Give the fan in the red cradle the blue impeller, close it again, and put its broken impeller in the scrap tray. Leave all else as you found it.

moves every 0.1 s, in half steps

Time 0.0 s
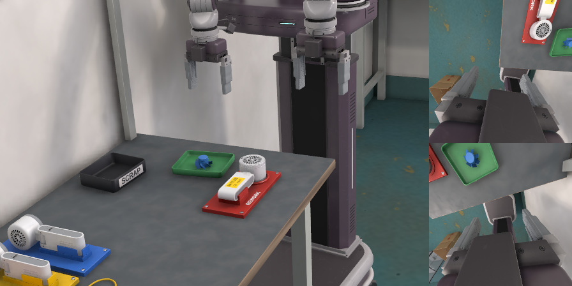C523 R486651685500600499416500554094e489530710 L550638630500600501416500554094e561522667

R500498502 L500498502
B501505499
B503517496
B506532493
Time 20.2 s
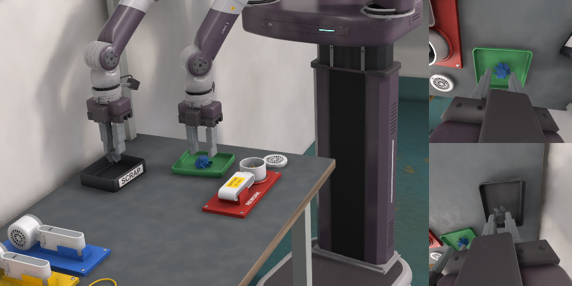C523 R427669640499600499410499544022e468575684 L481681648500600500410500544040e526572662

L500518508
L502510504
hold
hold
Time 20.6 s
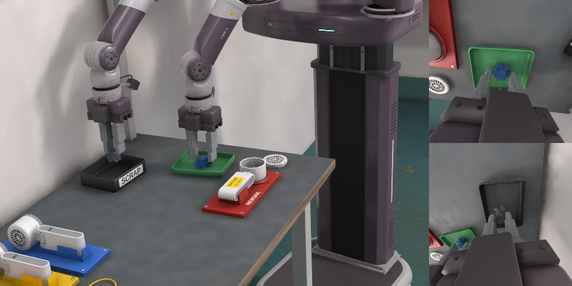C523 R427670640499600499410499544022e468575684 L480684649500600500410500545040e525574663

L502498500500500500460
L502498500
hold
hold
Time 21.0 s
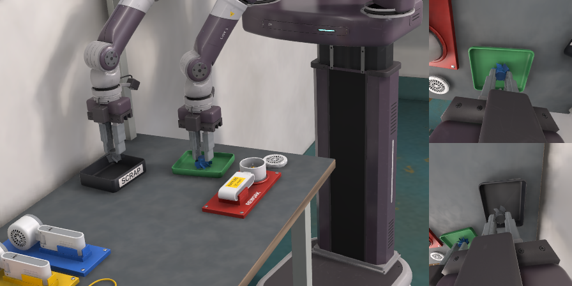C523 R427669640499600499410499544022e468575684 L480684649500600500410500545023e525574663

L504496500
L504476500
L504452500
L517432489
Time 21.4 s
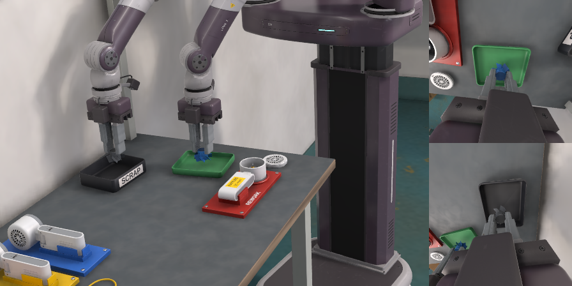C523 R427670640499600499410499544022e468575684 L481677648500600500410500545023e526570663

L535426474
L559446453
L580476434
L590494427
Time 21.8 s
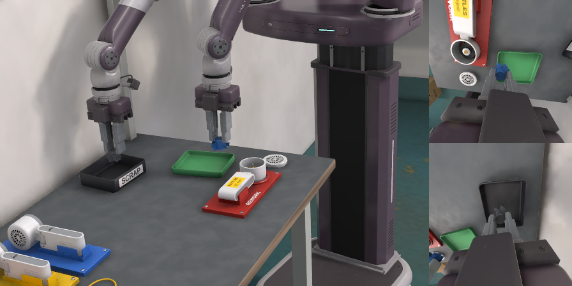C523 R428669640499600499410499544022e468575684 L494668637499600501410499544023e533556657

L590500427
L580506436
L565512447
L540524468
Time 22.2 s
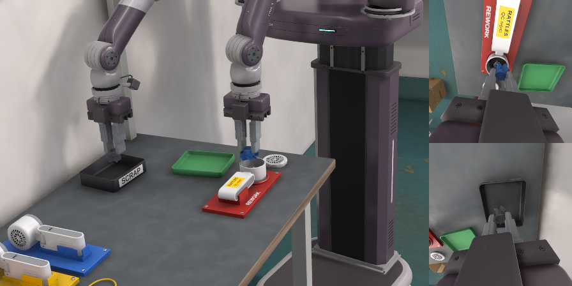C523 R428669640499600499410499544022e468575684 L509670625500600501410499544023e541554647

L517536489
L504526498498500500500
hold
hold
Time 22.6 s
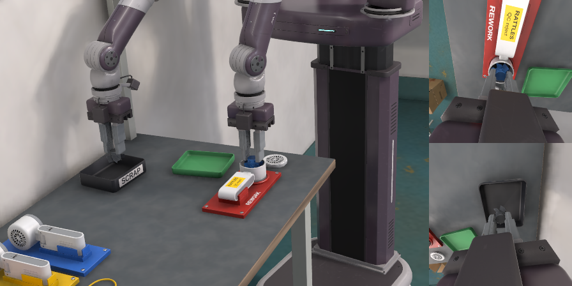C523 R427670640499600499410499544022e468575684 L510675624500600500410500544023e540557645

hold
hold
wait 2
L500502502
L500506504
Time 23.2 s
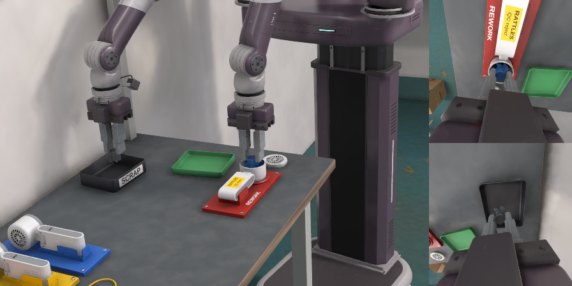C523 R428669640499600499410499544022e468575684 L510675624500600500410500544023e540558645

L502506502
L502504500
hold
hold
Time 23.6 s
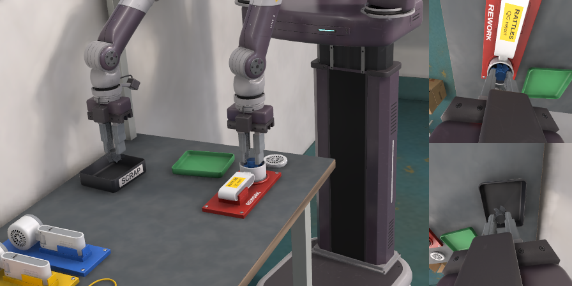C523 R428669640499600499410499544022e468575684 L510676624500600500410500544023e540559645

L500498500
hold
L500498502
L502498504
hold
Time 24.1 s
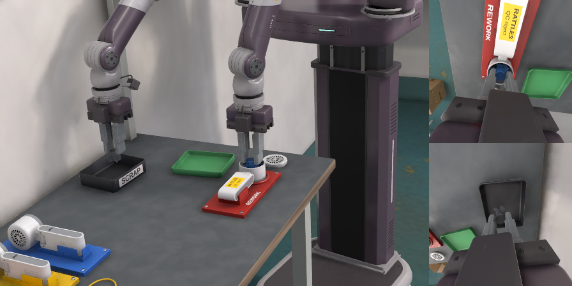C523 R428669640499600499410499544022e468575684 L509676624500600500410500544023e540559645

L504498504
L504498502
L506498502
L504498500
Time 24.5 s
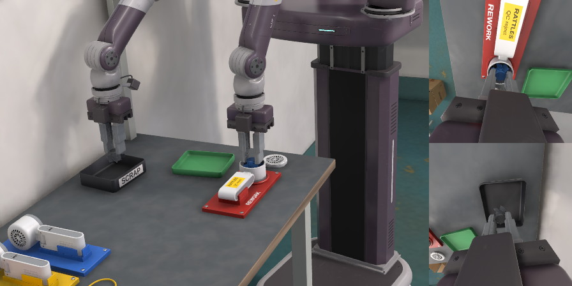C523 R428669640499600499410499544022e468575684 L510676625500600500410500544023e540559645

hold
L502500500
L500502500
hold
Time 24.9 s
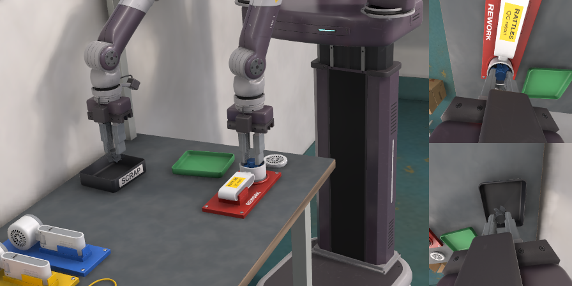C523 R428669640499600499410499544022e468575684 L510677624500600500410500544023e540559645

hold
hold
L502498502500500500510
L502498502500500500506
hold
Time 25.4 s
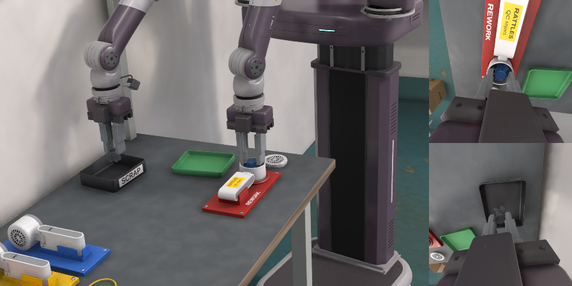C523 R428669640499600499410499544022e468575684 L509677625500600500410500544029e539559645

hold
L502494500
L502488498
L502486500
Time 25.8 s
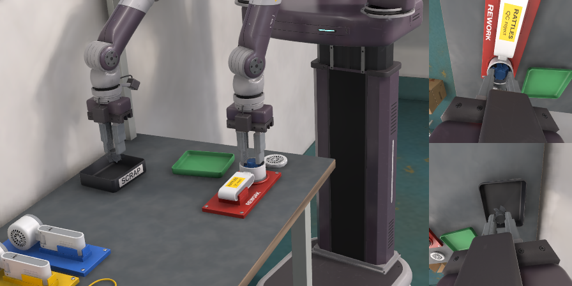C523 R428669640499600499410499544022e468575684 L509676624500600500410500544029e540558645

hold
L502496500
L502498500500500500484
hold
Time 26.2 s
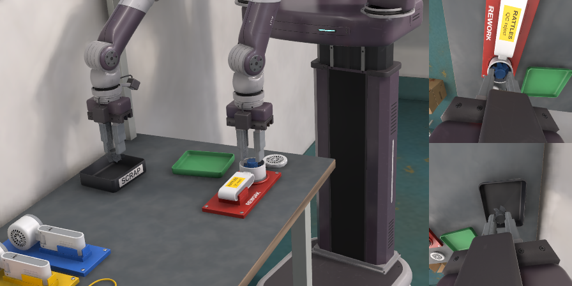C523 R428669640499600499410499544022e468575684 L509675624500600500410500544027e540558645

hold
hold
hold
L502502500
L502508500
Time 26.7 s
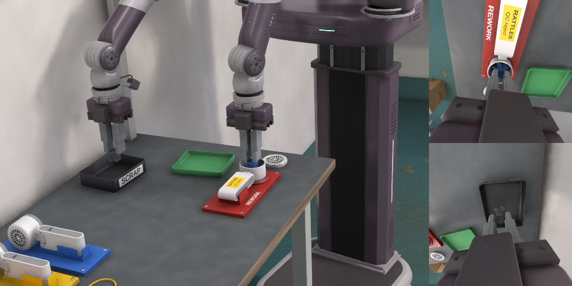C523 R428669640499600499410499544022e468575684 L509675624500600500410500544013e540558645

L502512500
L504514502
L504520502
L504526502
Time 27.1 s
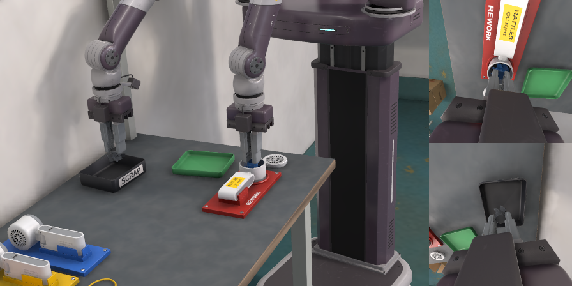C523 R428669640499600498410499544022e468575684 L509676624500600500410500544013e540559645

hold
hold
L504516502
L504506502
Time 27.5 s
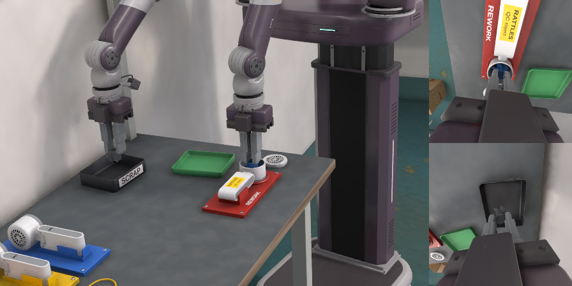C523 R428669640499600498410499544022e468576684 L509676624500600500410500544013e539559645

L504504502
hold
hold
L504500502500500500517
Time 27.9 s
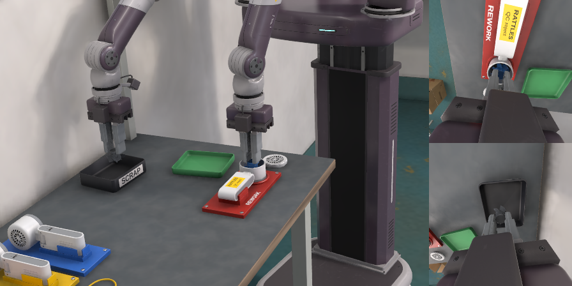C523 R428669640499600498410499544022e468575684 L509676624500600500410500544014e540559645

L502498502
L502500500
L502502500
hold
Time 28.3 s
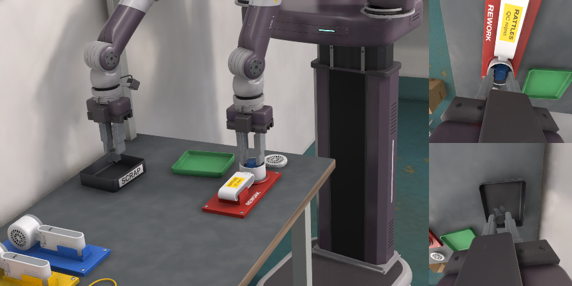C523 R427669640499600499410499544022e468575684 L509677624501600500410500544030e540559645

L502500502
L502500502500500502470
L502500500
hold
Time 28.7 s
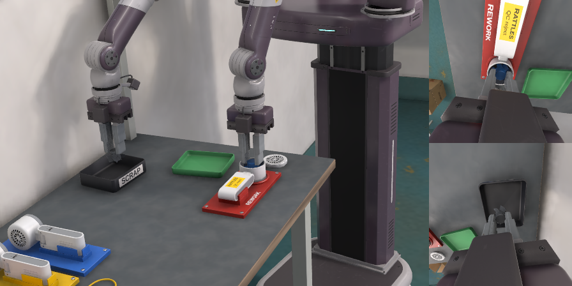C523 R428669640499600499410499544022e468575684 L509677624500600500410500544023e540559645

hold
hold
L502496500
L502492500
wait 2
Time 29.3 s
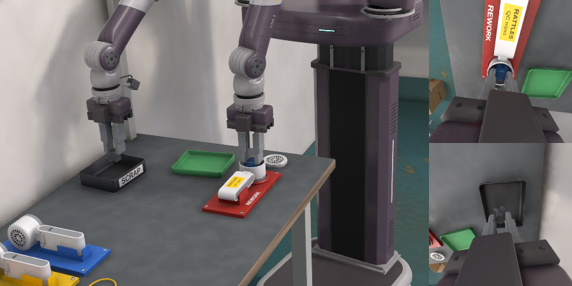C523 R427669640499600499410499544022e468575684 L509676624500600500410500544023e540559645

hold
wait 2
L502500502
L502502502498500500510
L504502502500500500507
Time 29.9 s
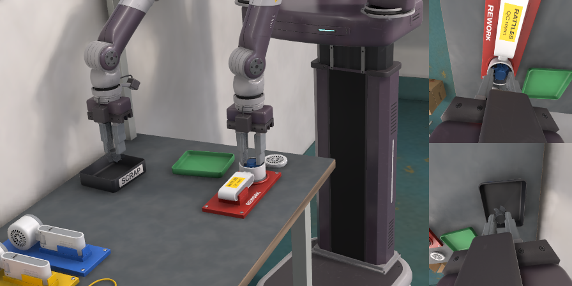C523 R428669640499600499410499544022e468575684 L509677624500600500410500544033e540559645

hold
L502500500500500500500
L502496500
L504482504
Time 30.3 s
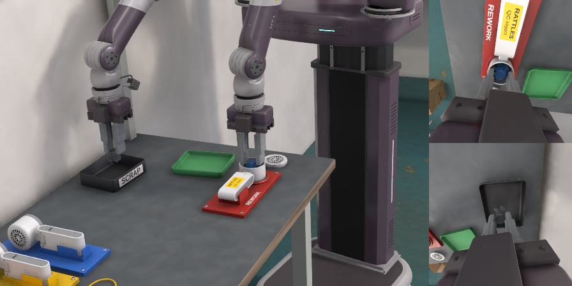C523 R428670640499600499410499544022e468575684 L510676624500600500410500544030e540559645

L507472510
L520476531
L537488556500500500540
L548496573500500500540
